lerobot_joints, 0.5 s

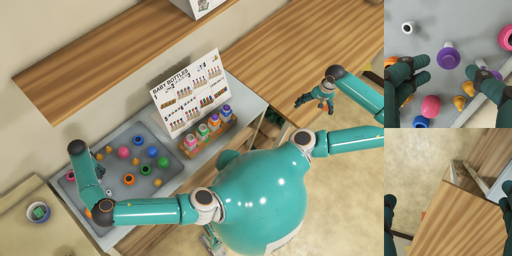R joints 84 146 -58 135 128 -96 -26, 151 -429 281, 0 0 -100, 75 66 0, 126, tips 0 -75 146, 12 74 147, -12 74 147. L joints 86 91 -88 81 -74 80 43, 445 525 122, -1 0 -100, 80 60 -1, 43, tips 0 31 146, 12 -30 147, -12 -30 146. Torso joints 486. Base. Camera -221 445 1453, 41 -27 -87, -52 -85 2
{"right_j1.pos": 84.4, "right_j2.pos": 145.9, "right_j3.pos": -57.9, "right_j4.pos": 135.5, "right_j5.pos": 128.1, "right_j6.pos": -95.5, "right_j7.pos": -26.3, "right_grip.pos": 100, "right_thumb_x.pos": 0.0, "right_thumb_y.pos": -74.9, "right_thumb_z.pos": 145.6, "right_index_x.pos": 11.5, "right_index_y.pos": 73.6, "right_index_z.pos": 146.7, "right_middle_x.pos": -11.5, "right_middle_y.pos": 73.6, "right_middle_z.pos": 146.7, "left_j1.pos": 85.9, "left_j2.pos": 91.2, "left_j3.pos": -87.7, "left_j4.pos": 80.6, "left_j5.pos": -74.2, "left_j6.pos": 79.7, "left_j7.pos": 42.9, "left_grip.pos": 34, "left_thumb_x.pos": 0.0, "left_thumb_y.pos": 30.6, "left_thumb_z.pos": 145.9, "left_index_x.pos": 11.5, "left_index_y.pos": -29.9, "left_index_z.pos": 146.8, "left_middle_x.pos": -11.5, "left_middle_y.pos": -29.7, "left_middle_z.pos": 146.5, "t1.pos": 486.3, "forward.pos": 0.0, "left.pos": 0.0, "turn_left.pos": 0.0}

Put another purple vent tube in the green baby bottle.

{"right_j1.pos": 84.4, "right_j2.pos": 145.9, "right_j3.pos": -57.9, "right_j4.pos": 135.5, "right_j5.pos": 128.1, "right_j6.pos": -95.5, "right_j7.pos": -26.3, "right_grip.pos": 100, "right_thumb_x.pos": 0.0, "right_thumb_y.pos": -74.9, "right_thumb_z.pos": 145.6, "right_index_x.pos": 11.5, "right_index_y.pos": 73.6, "right_index_z.pos": 146.8, "right_middle_x.pos": -11.5, "right_middle_y.pos": 73.6, "right_middle_z.pos": 146.8, "left_j1.pos": 82.4, "left_j2.pos": 89.8, "left_j3.pos": -88.4, "left_j4.pos": 80.4, "left_j5.pos": -74.5, "left_j6.pos": 75.5, "left_j7.pos": 42.9, "left_grip.pos": 34, "left_thumb_x.pos": 0.0, "left_thumb_y.pos": 30.4, "left_thumb_z.pos": 145.9, "left_index_x.pos": 11.5, "left_index_y.pos": -30.1, "left_index_z.pos": 146.8, "left_middle_x.pos": -11.5, "left_middle_y.pos": -29.5, "left_middle_z.pos": 147.2, "t1.pos": 486.3, "forward.pos": -0.1, "left.pos": 0.0, "turn_left.pos": 0.0}
